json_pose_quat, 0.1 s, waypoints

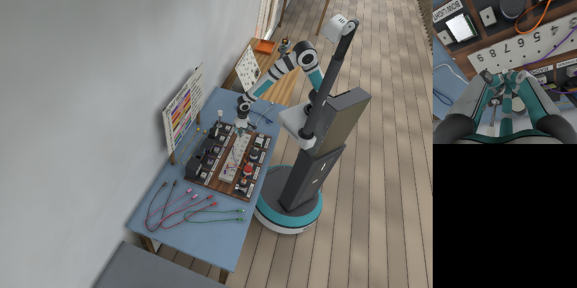R 232 427 946, -1 -3 -100, 58 82 -3, 0, tips 0 -7 144, 7 -4 144, 8 4 144, 1 9 143, -7 -3 144. Base. Camera -698 1191 2196, 55 -35 -76, -49 -87 4
{"arm": {"position": [0.232, 0.427, 0.946], "rotation": [0.002, 0.302, 0.953, -0.017], "gripper": 0.000, "thumb": [0.000, -0.007, 0.144], "index": [0.007, -0.004, 0.144], "middle": [0.008, 0.004, 0.144], "ring": [0.001, 0.009, 0.143], "little": [-0.007, -0.003, 0.144]}, "base": [0.000, 0.000, 0.000]}

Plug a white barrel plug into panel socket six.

{"arm": {"position": [0.213, 0.454, 0.922], "rotation": [-0.008, 0.322, 0.946, -0.027], "gripper": 0.037, "thumb": [0.000, 0.020, 0.121], "index": [-0.028, 0.009, 0.107], "middle": [-0.018, -0.024, 0.107], "ring": [0.017, -0.024, 0.108], "little": [0.029, 0.010, 0.107]}}
